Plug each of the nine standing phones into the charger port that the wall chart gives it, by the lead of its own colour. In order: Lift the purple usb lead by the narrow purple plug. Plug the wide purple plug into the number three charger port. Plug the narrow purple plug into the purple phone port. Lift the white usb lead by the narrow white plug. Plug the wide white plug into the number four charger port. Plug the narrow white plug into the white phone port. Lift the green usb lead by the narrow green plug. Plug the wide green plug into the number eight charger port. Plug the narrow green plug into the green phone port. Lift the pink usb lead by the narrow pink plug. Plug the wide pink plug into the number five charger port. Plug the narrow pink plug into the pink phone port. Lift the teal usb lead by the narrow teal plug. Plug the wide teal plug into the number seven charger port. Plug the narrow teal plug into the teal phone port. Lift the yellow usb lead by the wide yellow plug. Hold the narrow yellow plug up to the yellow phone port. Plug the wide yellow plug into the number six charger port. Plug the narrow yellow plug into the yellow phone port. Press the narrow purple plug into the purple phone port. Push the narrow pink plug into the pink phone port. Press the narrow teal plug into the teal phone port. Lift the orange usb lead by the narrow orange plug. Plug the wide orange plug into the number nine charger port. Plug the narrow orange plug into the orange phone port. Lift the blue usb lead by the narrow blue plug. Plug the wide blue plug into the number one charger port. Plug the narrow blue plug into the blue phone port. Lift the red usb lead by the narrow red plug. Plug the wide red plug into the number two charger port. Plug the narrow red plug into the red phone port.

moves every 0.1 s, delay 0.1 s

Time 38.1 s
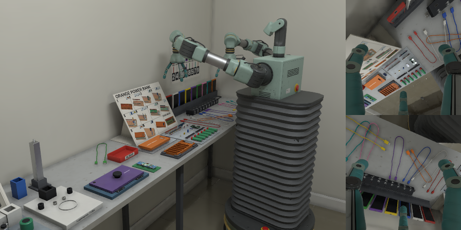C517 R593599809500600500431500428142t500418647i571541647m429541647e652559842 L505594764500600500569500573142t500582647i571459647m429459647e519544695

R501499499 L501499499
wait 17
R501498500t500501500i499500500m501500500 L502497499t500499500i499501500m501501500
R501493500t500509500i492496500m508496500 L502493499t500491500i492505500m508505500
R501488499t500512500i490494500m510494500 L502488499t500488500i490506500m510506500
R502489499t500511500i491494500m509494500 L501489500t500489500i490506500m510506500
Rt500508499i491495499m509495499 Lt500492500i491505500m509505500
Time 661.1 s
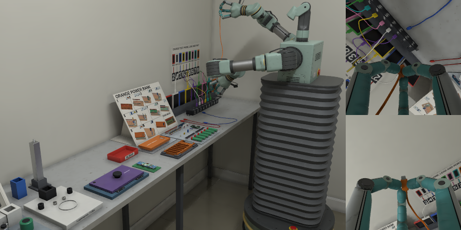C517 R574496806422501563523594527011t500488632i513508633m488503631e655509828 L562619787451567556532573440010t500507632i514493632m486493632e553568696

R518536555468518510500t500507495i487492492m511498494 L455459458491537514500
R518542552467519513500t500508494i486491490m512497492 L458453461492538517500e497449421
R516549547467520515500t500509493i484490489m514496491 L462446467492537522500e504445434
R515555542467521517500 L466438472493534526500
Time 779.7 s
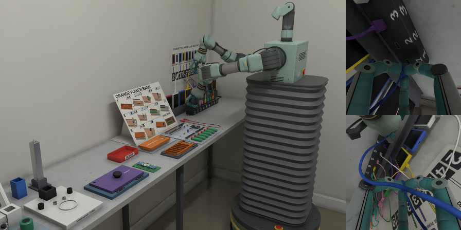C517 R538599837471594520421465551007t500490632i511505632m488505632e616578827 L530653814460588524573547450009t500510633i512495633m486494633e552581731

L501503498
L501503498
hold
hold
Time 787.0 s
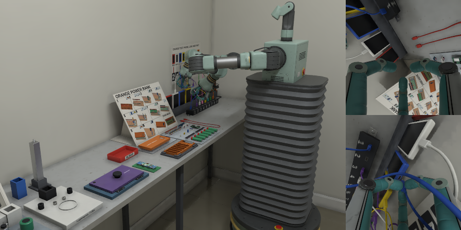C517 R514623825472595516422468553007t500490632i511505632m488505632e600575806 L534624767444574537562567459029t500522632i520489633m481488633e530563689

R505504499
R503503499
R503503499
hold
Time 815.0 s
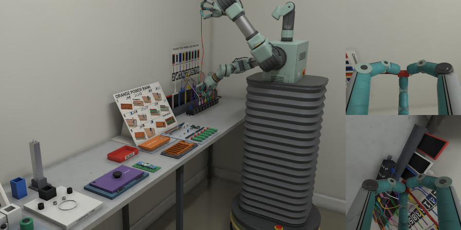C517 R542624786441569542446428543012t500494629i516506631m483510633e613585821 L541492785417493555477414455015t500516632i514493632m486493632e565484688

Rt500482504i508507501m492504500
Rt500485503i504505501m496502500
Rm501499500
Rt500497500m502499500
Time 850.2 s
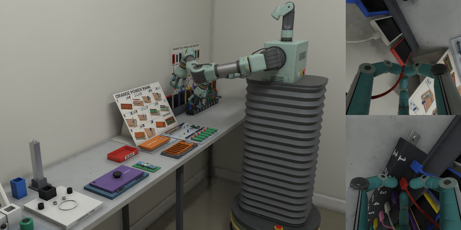C517 R537654822466591523424459551029t500478633i519513631m480513632e625594828 L502614783466591523575541448007t500509631i511495633m488494633e535577702

R536467479501500502500t500499500m499500501
R543462477503500504500i499498501m501498501 L501499499
R548455479506500509500 L498502500
R548450483509500514500i497497500 L496505502500499499500
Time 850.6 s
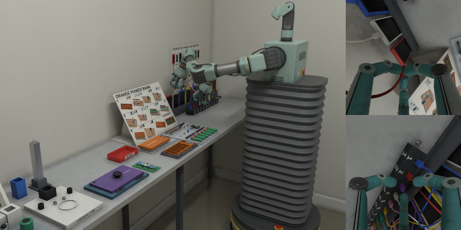C517 R548643815463590525425455549033t500477633i522514633m479513633e633591836 L502614783466591523575541448007t500509631i511495633m488494633e536577702

R544451488511500518500 L492509504
R536456492511500518500e521490517 L488511508
R523471496508500512500 L482514511
R511485498504500506500 L478515514
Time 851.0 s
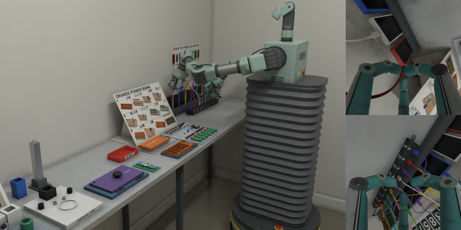C517 R562626811446576535436435542030t500477633i520512633m480512633e641587843 L498618785467592523576540449007t500509631i511495633m488494633e537578706

L479514513
L483511511
L490505506
hold
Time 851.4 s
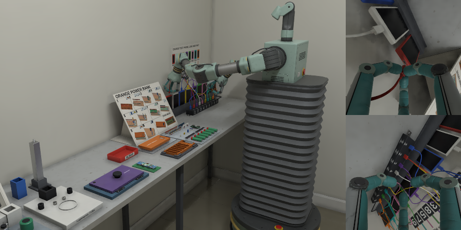C517 R563625811444574536438433541030t500477633i520512633m480512633e641587843 L491623790468592523576540449007t500509631i511495633m488494633e540578713

hold
hold
hold
hold
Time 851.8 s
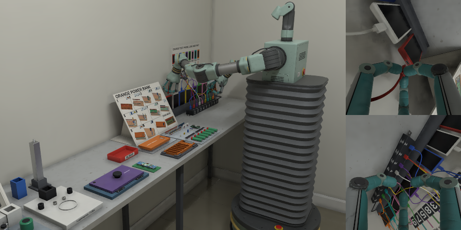C517 R563624811444574536438433541030t500477633i520512633m480512633e641587843 L491623790467592523576540449007t500509631i511495633m488494633e540578713

hold
R500499499
R500499499
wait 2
L501501498501500500500
L501503498501499500500
L501505498
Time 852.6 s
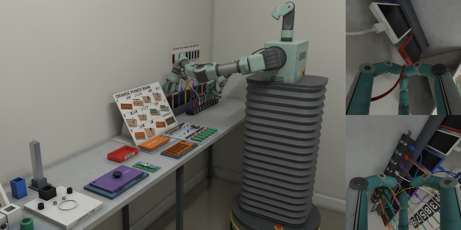C517 R563625811444574536438433541030t500477633i520512633m480512633e641587843 L490624790467591523576540449007t500509631i511495633m488494633e540579713

L501504498
L502504499
L502503499
hold
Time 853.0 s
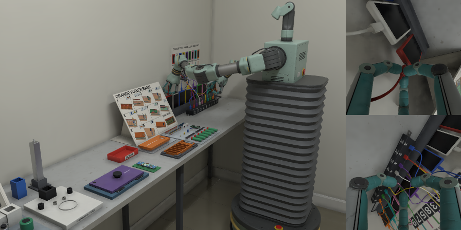C517 R563625811444574536438433541030t500477633i520512633m480512633e641587843 L490625790467591524576541450007t500509631i511495633m488494633e540580713

hold
hold
hold
hold
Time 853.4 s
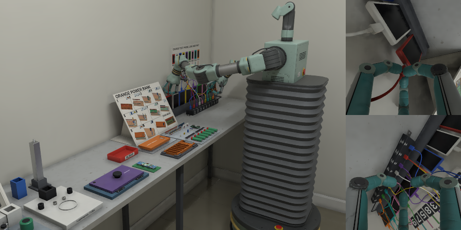C517 R563625811444574536438433541030t500477633i520512633m480512633e641587843 L491625790467591524576541450006t500508630i511495633m488494633e540580713

L501504498t500487490i475512477
L501506498
hold
L501506498
hold
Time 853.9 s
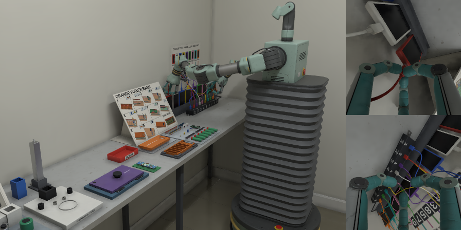C517 R563624811444574536438433541030t500477633i520512633m480512633e641587843 L491626790466591524576541450006t500508630i511495633m488494633e540580713

hold
L501507498
hold
L501507498
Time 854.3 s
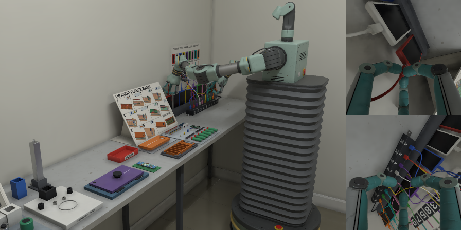C517 R563625811444574536438433541030t500477633i520512633m480512633e641587843 L491626790466591524576541450006t500508630i511495633m488494633e540580713

hold
L501507498
hold
Lt500487492i475512476m524513477
L501507498
L501511498
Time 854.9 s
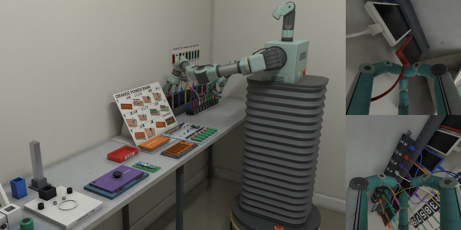C517 R563625811444574536438433541030t500477633i520512633m480512633e641587843 L491626790466591524576541450007t500508630i511494633m488494633e540580713

L501515498
hold
Lt500487490i476514477
hold
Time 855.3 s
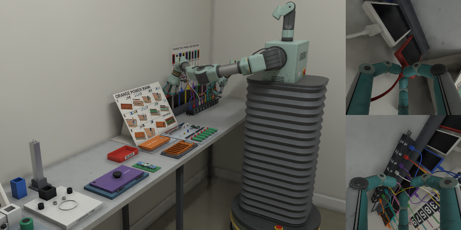C517 R563624811444574536438433541030t500477633i520512633m480512633e641587843 L491627790466591524576542450007t500507630i511494633m488493633e540581713

L501511498
hold
hold
L501507497
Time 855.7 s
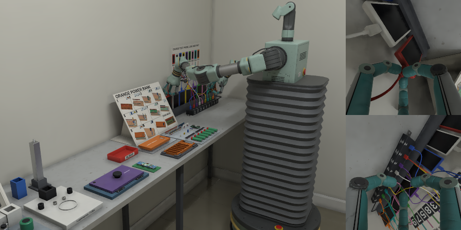C517 R563624811444574536438433541030t500477633i520512633m480512633e641587843 L491627790466591524576542450007t500507629i511494633m488493633e540581713

L501503497
L501499498
L501496498
L501496498
L501496498
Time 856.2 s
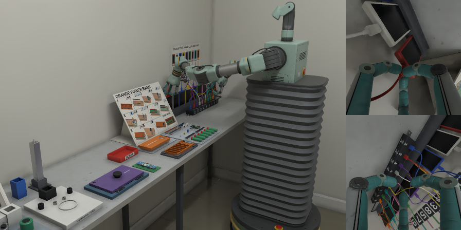C517 R563625811444574536438433541030t500477633i520512633m480512633e641587843 L491627790467591524576541450006t500507630i511494633m488493633e540580713

hold
hold
hold
Lt500490492i481511483m519511484
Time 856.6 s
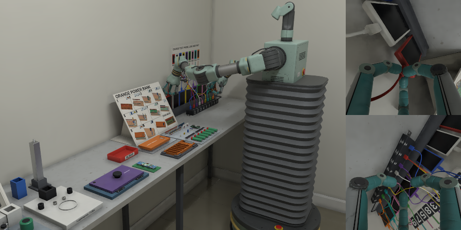C517 R563625811444574536438433541030t500477633i520512633m480512633e641587843 L491627790467591523576540450006t500508630i511494633m488494633e540580712

Lt500496497i493504495m507504495
Lt500501500i501500500m499500500
Lt500502500i502499500m498499500
Lt500503500i503498500m497498500
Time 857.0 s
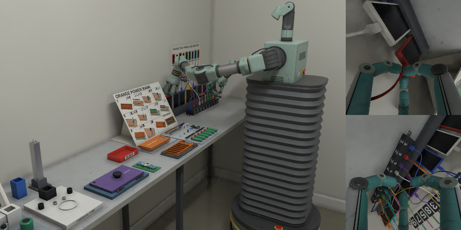C517 R563625811444574536438433541030t500477633i520512633m480512633e641587843 L490626790467591524576541450009t500509631i513494634m487494634e540580712

Lt500505500i503497500m497497500
Lt500506501i503497499m497497499
Lt500505501i501498499m499499499
Lt500504501
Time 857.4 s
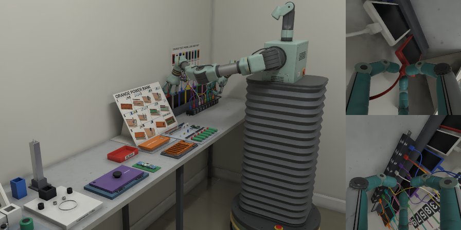C517 R563625811444574536438433541030t500477633i520512633m480512633e641587843 L490626790467591523576541450018t500515631i516491633m484491633e540580712

Lt500502501m501500500
L502498499t500505501i503498500m498498500
L503492498t500505501m497498500
L506485495i503498500
L514478489
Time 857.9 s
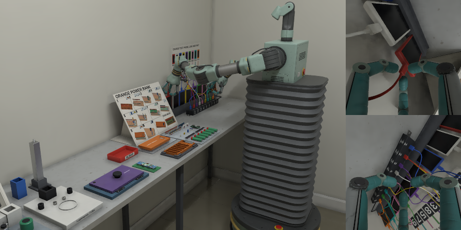C517 R563625811444574536438433541030t500477633i520512633m480512633e641587843 L491625790467591523576541450025t500520633i518490633m482490633e540580712

L522477485t500501500
L520483487
hold
L504497497
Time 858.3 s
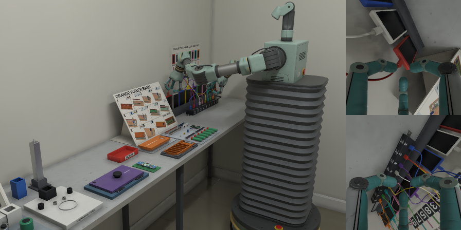C517 R563625811444574536438433541030t500477633i520512633m480512633e641587843 L497619786467591524576541450027t500522633i519489633m481489633e537579706

hold
hold
hold
hold
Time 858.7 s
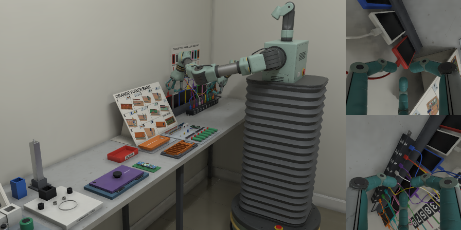C517 R563625811444574536438433541030t500477633i520512633m480512633e641587843 L497619786467591523576541450027t500522633i519489633m481489633e537579706

L507496495
L514495491t500504500i504498500m497498500
L524494484m496498500
L533493478500500501500
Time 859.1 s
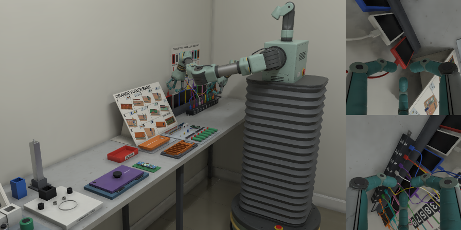C517 R563625811444574536438433541030t500477633i520512633m480512633e641587843 L501618783467591524576541450032t500524633i521488633m479488633e536580703

L541492469503500504500
L547493462505500509500
L549496457509500515500
L548498455511500519500
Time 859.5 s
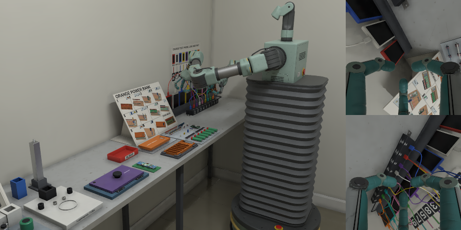C517 R563625811444574536438433541030t500477633i520512633m480512633e641587843 L515615772458586529572551453036t500526632i523487633m477487633e534583687

L541499460512500519500
L533499468510500516500
L520499480507500510500
L510499491503499505500
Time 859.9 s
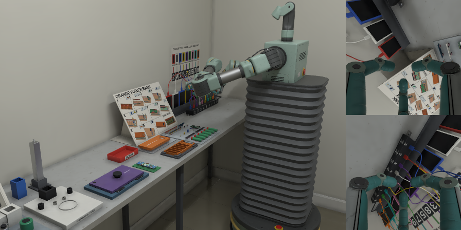C517 R563625811444574536438433541030t500477633i520512633m480512633e641587843 L527615760442572539560570460036t500526633i523487633m477487633e536590674

hold
hold
hold
hold
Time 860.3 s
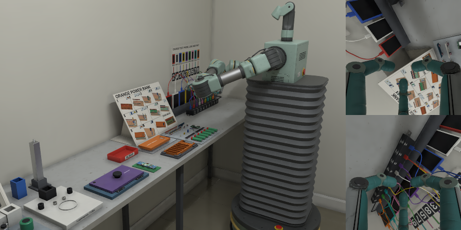C517 R563625811444574536438433541030t500477633i520512633m480512633e641587843 L527615759441571539559571461036t500526633i523487633m477487633e536590674

hold
R505495502t500492500i507504500m493504500 L502497496t500507500i506497500m495497500
R509491505500500499500t500488504i514508508m486508508 L503495493499500499500t500510506i513492510m487493510
R515485509t500481512i521512514m480511514 L505491489499500498500t500520514i518490514m482490514
R520481511499500498500t500482513m484509512 L506489486498500497500i514491512
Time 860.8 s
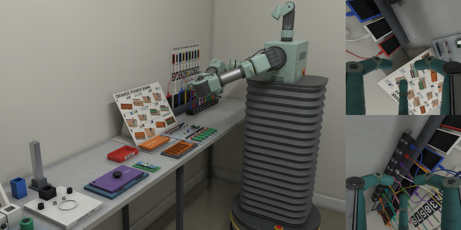C517 R565622812444575536438433541056t500466637i532519640m468519640e643585844 L527614758442572539560570461060t500536639i534481641m466481641e535589672

R523478512 L507487484498500497500m492495506
R523477513498500498500 L507487483498500497500
R523477513 L507488483498500497500i501500500
R523477513499500498500 L506488484498500496500t500502500
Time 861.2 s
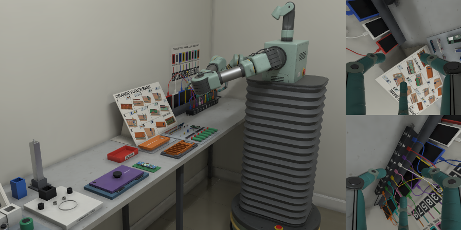C517 R573615817446576535436435542079t500453647i542524647m459524646e650579850 L530610752444574537562567459079t500546647i541476647m458476647e534584669

R523477513499500498500t500499500 L506488484497500496500
R522478513499501498500t500499500 L506487484t500501500
R519481511499501498500 L506489486498500497500
R515486507499500498500 L504492489
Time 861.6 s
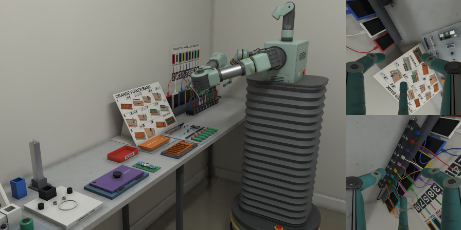C517 R581608821447578534435437543080t500452647i542524647m459524646e657572853 L531607746447577535565563457080t500548647i542476647m458476647e533578665

R509490504 L503495493499500498500
hold
hold
hold
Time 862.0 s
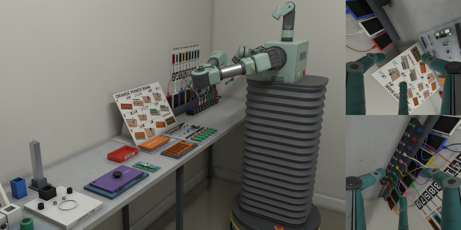C517 R583606823448579534434438543080t500452647i542524647m459524646e659570854 L532606745449579534566562457080t500548647i542476646m458476647e532577664

hold
R501499499
hold
hold
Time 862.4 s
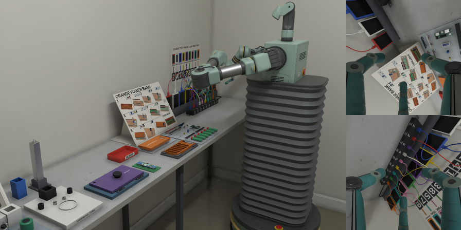C517 R583606823448579534434438543080t500452647i542524647m459524646e659570854 L532606745449579534566562457080t500548647i542476647m458476647e532577664

hold
hold
hold
hold
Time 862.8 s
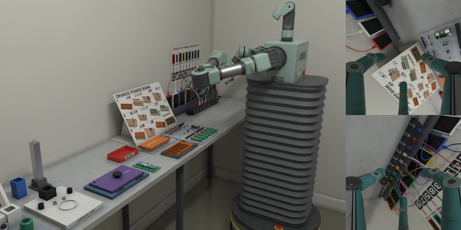C517 R583606823448579534434438543080t500452647i542524647m459524646e659570854 L532606745449579534566562457080t500548647i542476647m458476647e532577664

done
